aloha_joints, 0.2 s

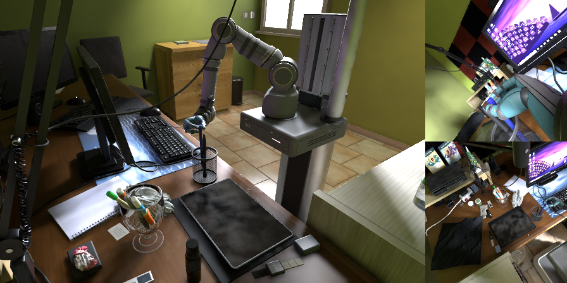R joints 47 51 11 124 94 86 -83, 423 3 168, 13 99 9, 99 -13 3, 9, tips 13 28 104, 18 49 105, 4 50 105. Torso joints 512. Camera 799 670 519, -48 -75 -46, -84 54 0
[0.827, 0.883, 0.192, 2.169, 1.641, 1.503, -1.453, 0.11, 0.013, 0.028, 0.104, 0.018, 0.049, 0.105, 0.004, 0.050, 0.105, 0.512]

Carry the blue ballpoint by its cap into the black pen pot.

[0.819, 0.943, 0.186, 2.138, 1.638, 1.499, -1.482, 0.00, 0.013, 0.032, 0.103, 0.018, 0.047, 0.104, 0.004, 0.048, 0.104, 0.512]
